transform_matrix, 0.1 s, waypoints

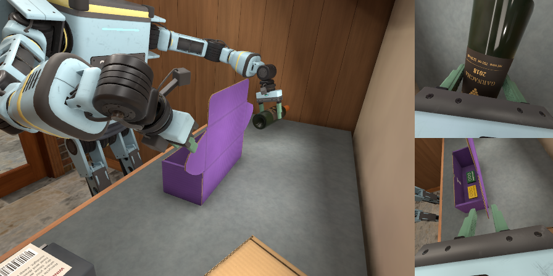R 558 -289 230, 0 72 -70, 100 -1 -1, 32. L 588 432 92, 25 -6 -97, -94 22 -26, 75. Base. Camera 805 -673 450, -41 82 -41, 89 46 3
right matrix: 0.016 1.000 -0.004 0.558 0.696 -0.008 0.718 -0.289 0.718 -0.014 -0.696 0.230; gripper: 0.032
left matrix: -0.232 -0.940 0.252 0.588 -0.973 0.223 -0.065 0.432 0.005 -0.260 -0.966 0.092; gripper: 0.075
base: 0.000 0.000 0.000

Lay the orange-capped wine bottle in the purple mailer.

right matrix: 0.026 1.000 0.001 0.556 0.700 -0.020 0.714 -0.289 0.714 -0.018 -0.700 0.229
left matrix: -0.098 -0.982 0.164 0.521 -0.995 0.096 -0.022 0.404 0.006 -0.165 -0.986 0.139; gripper: 0.065
